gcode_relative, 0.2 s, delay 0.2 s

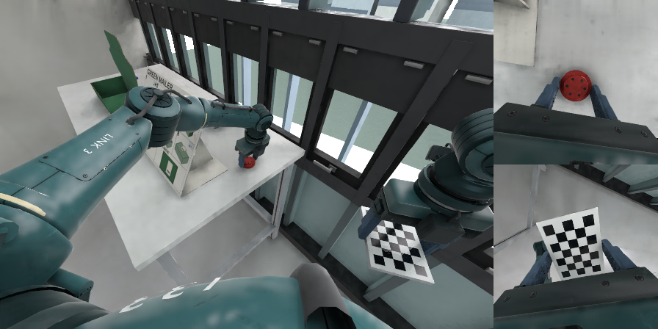R 333 -181 184, 0 -1 -100, 1 -100 1, 89. L 624 169 19, 14 20 -97, 82 -58 0, 55. Base. Head 16 44. Camera 108 23 519, 69 20 -70, 28 -96 0

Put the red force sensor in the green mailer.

T1 G91 G1 X0.0 Y0.0 Z0.0 A0.0 B0.0 C0.0 S80.0
T2 G91 G1 X-2.3 Y-2.3 Z15.5 A0.0 B0.0 C0.0 S44.9
